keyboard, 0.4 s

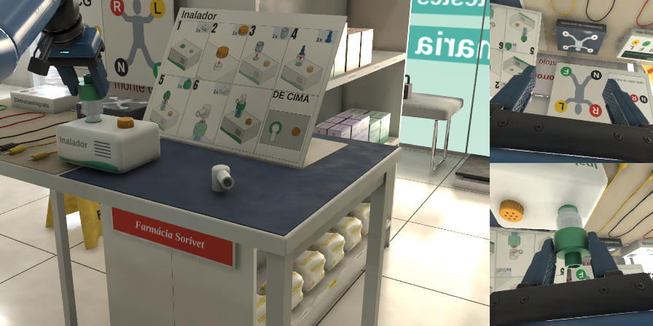R -287 207 1050, 9 83 56, -99 1 15, 46. L -398 54 1208, 35 82 45, -79 0 61, 94. Camera 349, 0 32 95, 100 0 0

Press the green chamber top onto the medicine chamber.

R> d1 w1 z12
